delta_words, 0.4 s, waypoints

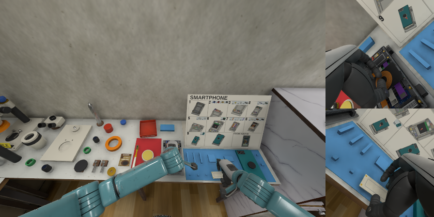R 271 633 199, 0 100 -1, 2 1 100, 20, tips 17 22 107, 17 71 108, 6 43 74. L 50 616 285, 0 100 0, -3 0 -100, 0, tips 17 -36 106, 18 -57 108, 7 -43 75. Base. Camera 646, 0 70 72, 100 0 0

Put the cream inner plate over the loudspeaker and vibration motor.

R down 9 away 2 ccw 3 open 1t500500500i500500500m500500500 L left 1 down 15 near 1 tipaway 0 open 1t500500500i500500500m500500500 B500500500
